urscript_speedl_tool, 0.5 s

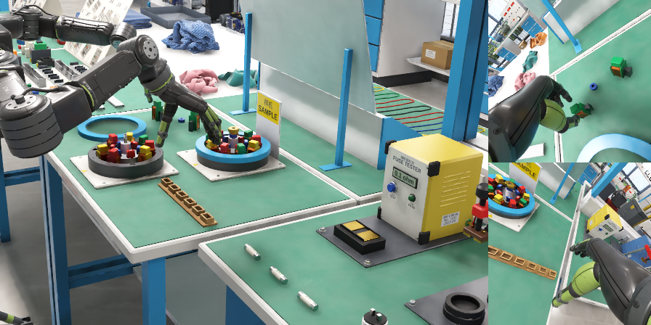R -104 541 1443, 0 100 1, 93 0 36, 96, tips 15 -12 123, 21 106 124, 4 106 125, -13 107 122, -28 104 102. L -243 660 2115, -1 100 1, -77 0 -64, 18, tips 15 -24 124, 15 -70 125, 7 -43 75, -10 -41 66, -21 -39 60. Base. Camera 733, 1 38 93, 100 -3 0

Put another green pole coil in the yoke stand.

speedl(in_tool([0.000, 0.000, 0.000, 0.00, 0.00, 0.00]), a=5) # right
rq_move(0) # right
set_thumb([0.000, 0.000, 0.000]) # right
set_index([0.000, 0.000, 0.000]) # right
set_middle([0.000, 0.000, 0.000]) # right
set_ring([0.000, 0.000, 0.000]) # right
set_little([0.000, 0.000, 0.000]) # right
speedl(in_tool([0.001, -0.001, 0.020, 0.00, 0.00, 0.00]), a=5) # left
rq_move(208) # left
set_thumb([0.000, -0.003, 0.000]) # left
set_index([0.000, 0.004, 0.002]) # left
set_middle([0.000, 0.000, 0.000]) # left
set_ring([0.000, 0.000, 0.000]) # left
set_little([0.000, 0.000, 0.000]) # left
set_base([0.000, 0.000, 0.000])
